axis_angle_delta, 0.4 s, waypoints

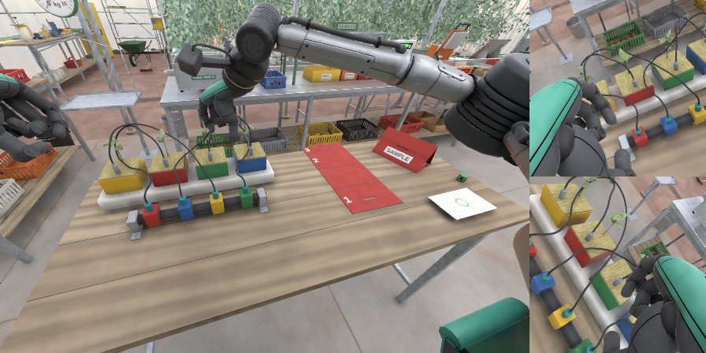R 528 -45 1135, 0 2 -100, 87 49 0, 26, tips 16 18 107, 16 75 108, 6 44 74, -10 40 66, -21 39 59. L 444 190 1195, 1 -34 -94, -100 -1 -1, 18, tips 17 -24 107, 17 -69 108, 6 -44 74, -10 -40 66, -21 -39 59. Base. Head -16 35. Camera 120 -25 1352, 74 -23 -64, -28 -96 2

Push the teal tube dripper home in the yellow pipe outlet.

right position: -0.9 0.1 2.4; rotation: -0.26 0.96 0.13 0.3; thumb: 0.0 0.0 0.0; index: 0.0 0.0 0.0; middle: -0.1 -0.1 0.1; little: 0.0 0.0 0.0
left position: -0.2 0.2 0.7; rotation: 0.30 0.95 0.11 0.1; thumb: 0.0 0.0 0.0; index: -0.1 0.0 0.0; middle: 0.0 0.0 0.0; ring: 0.0 0.1 -0.1; little: 0.0 0.0 0.0
base: 0.0 0.0 0.0
